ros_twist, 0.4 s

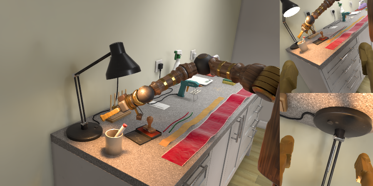R 467 -695 108, 56 -59 -59, 73 68 1, 100. L 397 74 241, -27 -96 -7, -96 27 -3, 100. Camera 815 308 602, -42 -84 -35, -90 43 5

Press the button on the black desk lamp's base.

finished: true
